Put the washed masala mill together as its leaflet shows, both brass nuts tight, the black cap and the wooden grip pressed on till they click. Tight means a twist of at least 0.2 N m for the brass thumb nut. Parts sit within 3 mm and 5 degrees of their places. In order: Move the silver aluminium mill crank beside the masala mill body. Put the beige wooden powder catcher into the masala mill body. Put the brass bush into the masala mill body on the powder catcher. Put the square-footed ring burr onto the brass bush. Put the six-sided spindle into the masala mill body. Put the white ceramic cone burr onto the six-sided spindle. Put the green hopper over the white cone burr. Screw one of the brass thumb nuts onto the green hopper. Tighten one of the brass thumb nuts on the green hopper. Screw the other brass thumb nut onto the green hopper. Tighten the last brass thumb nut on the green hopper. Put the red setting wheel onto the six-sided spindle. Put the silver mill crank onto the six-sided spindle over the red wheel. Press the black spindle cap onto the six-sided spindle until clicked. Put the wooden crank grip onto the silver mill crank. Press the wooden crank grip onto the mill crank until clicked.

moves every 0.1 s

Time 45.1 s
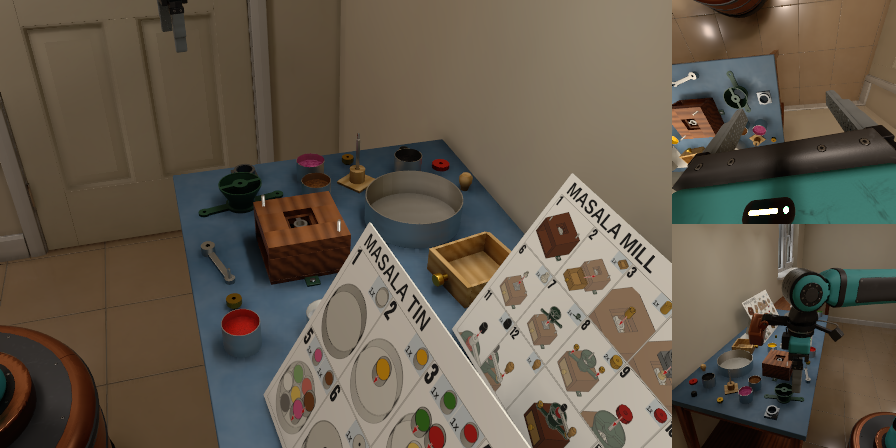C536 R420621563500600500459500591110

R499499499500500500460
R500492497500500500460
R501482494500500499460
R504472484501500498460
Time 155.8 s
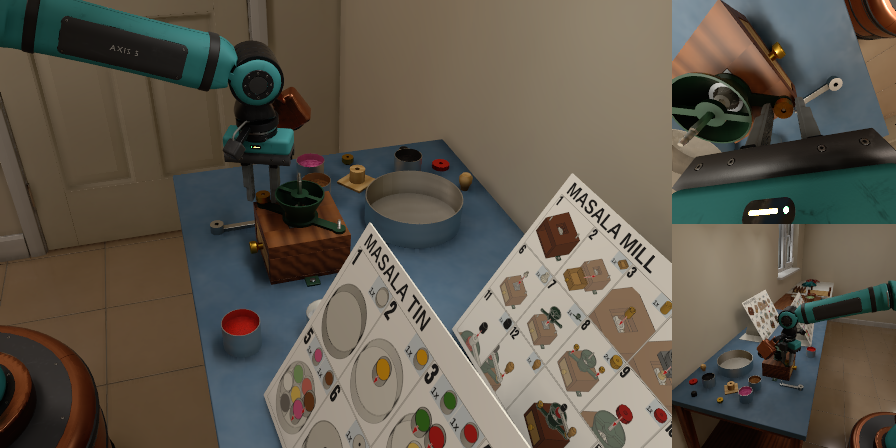C536 R466668495501600500400501504031

R500499500500436500500
R499499500499437500500
R499498500499437500500
R499498500499437500500
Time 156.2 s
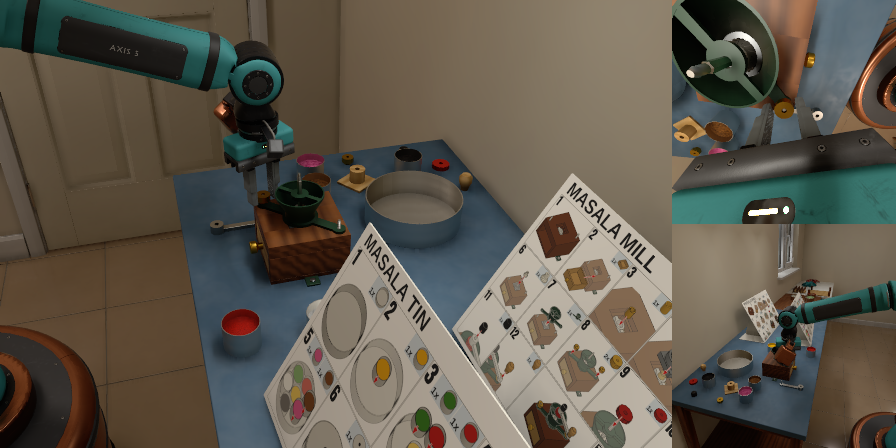C536 R466668495501600500427501432031

R499499500500437500500
R499499500500437500500
R499499500499440500500
R499498500499458500500
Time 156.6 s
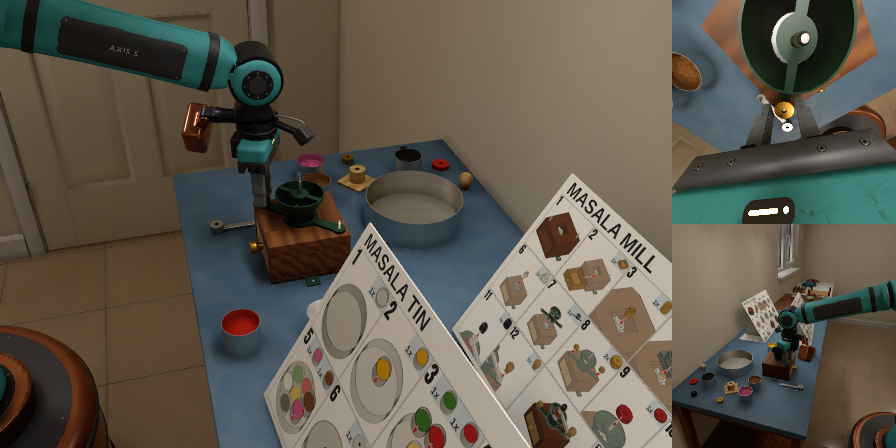C536 R466668495501600500494500400031

R499499500
R499499500500495500500
hold
hold
R499499500500522500469
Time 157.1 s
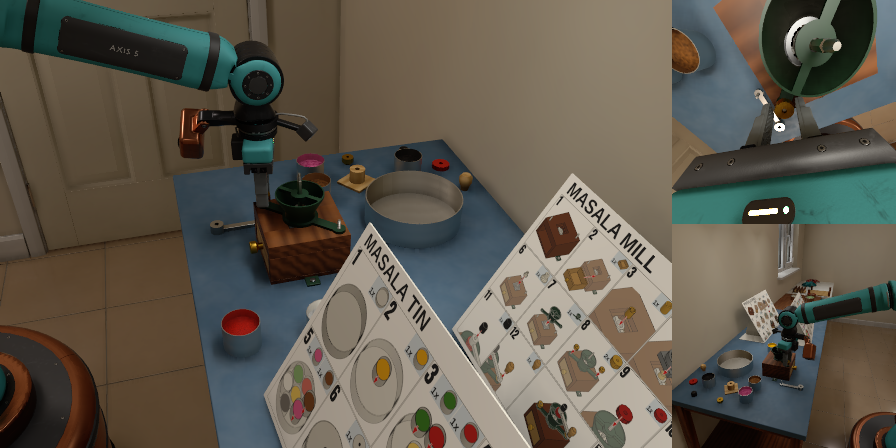C536 R466668495501600500504500400031

R499499500500544500500
R499499500500560500500
R499499500501563500500
R499499500501563500500
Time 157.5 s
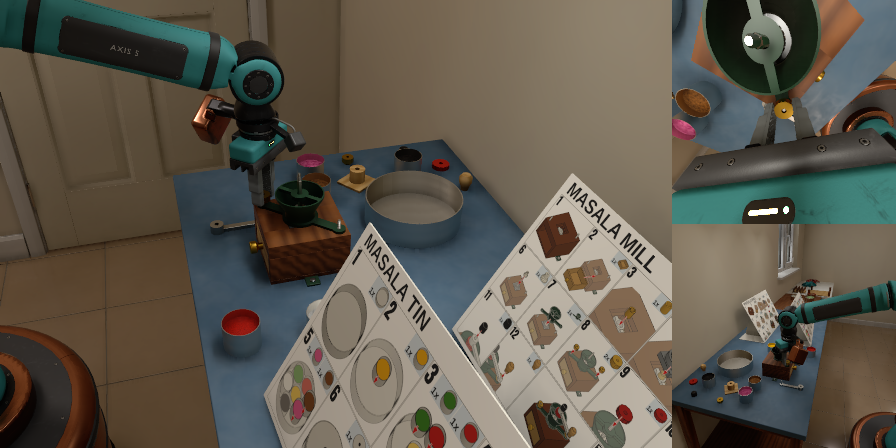C536 R466668495501600500446500416023

R499499500501564500500
R499499500501564500500
R499499500501564499500
R499499500501563499500
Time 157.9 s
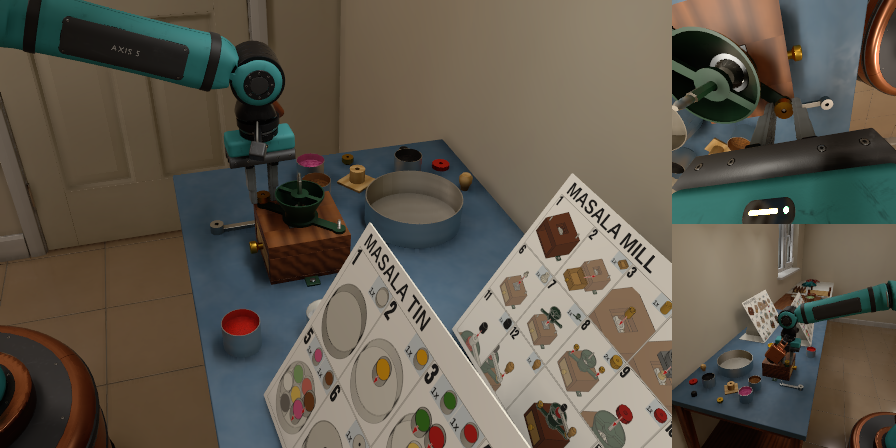C536 R466668495500600500402500479023

R499499500500563499500
R499499500500563500500
R499499500500563500500
R499499500500563499500
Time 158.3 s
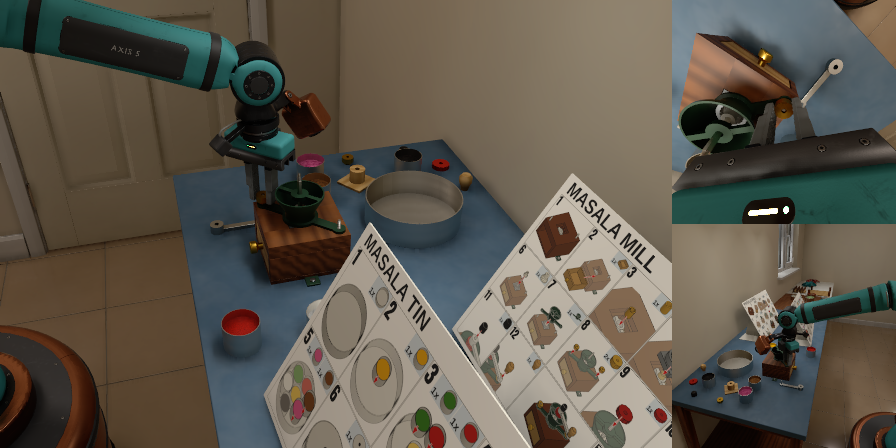C536 R466668495500600500416500553023

R499499500500563499500
R499499500500563499500
R499499500500564500500
R499499500500564500500
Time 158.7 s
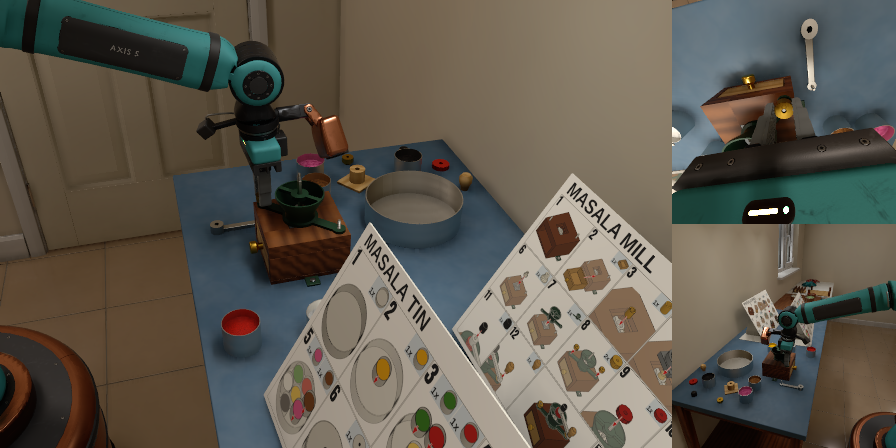C536 R466668495501600500478500597023

R499499500500563500500
R499499500500563500500
R499499500501563500500
R499499500501564500500
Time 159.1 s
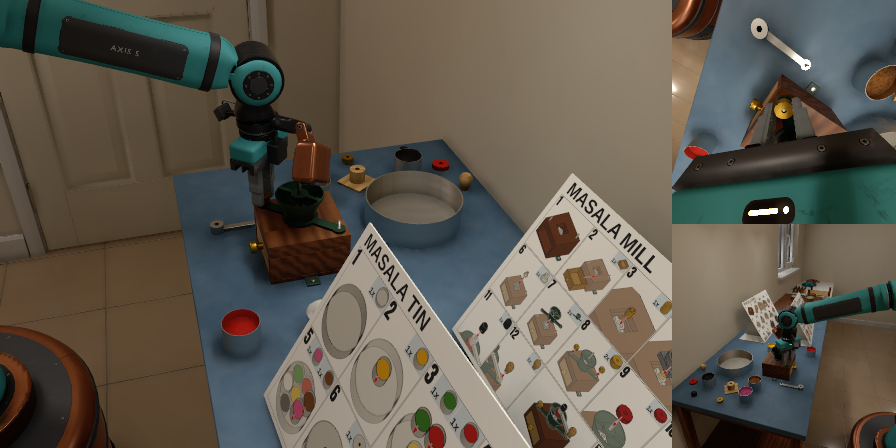C536 R466668495501600500553500585023

R499499500501563500500
R499499500500563500500
R499499500500563500500
R499499500500564500500
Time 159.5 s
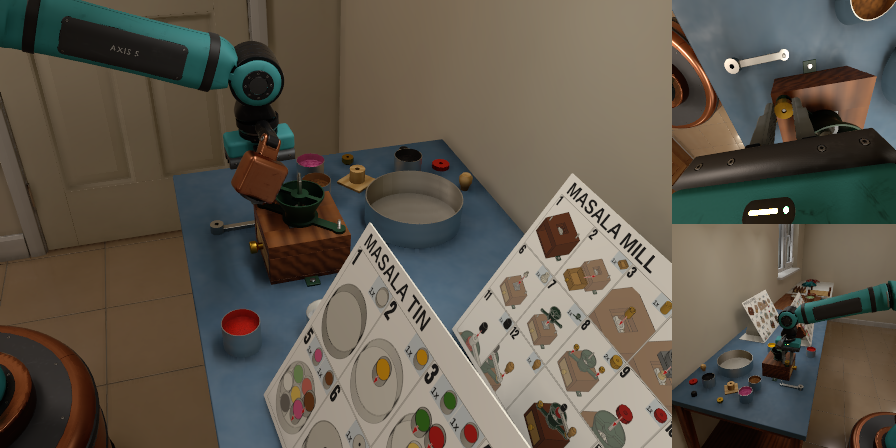C536 R466668495501600500597499523023

R499499500501564500500
R499499500501563500500
R499499500501563500500
R499499500501563500500
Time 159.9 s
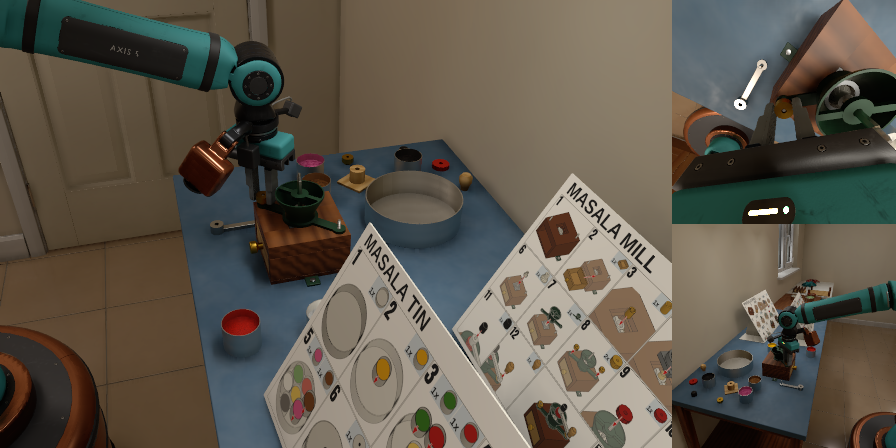C536 R466668495501600500585499448023

R499499500501560500500
R499499500501542500500
hold
hold
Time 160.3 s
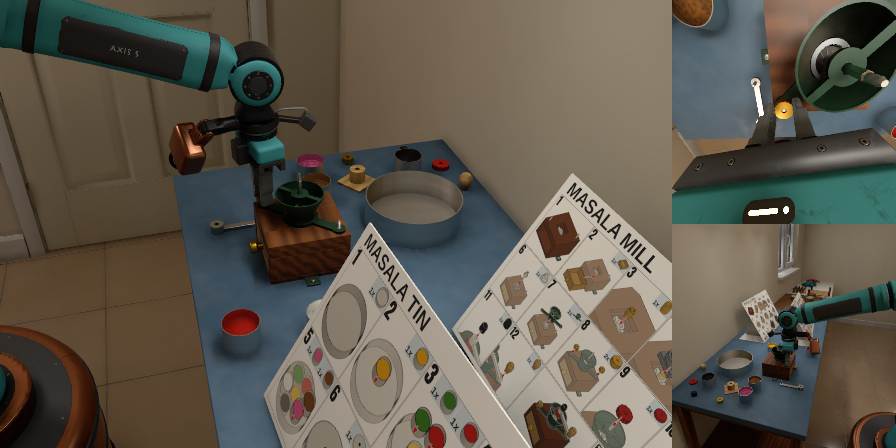C536 R466668495501600500544500410023

hold
R499499500500500500500
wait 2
R499499500500478500510
R499499500500457500508
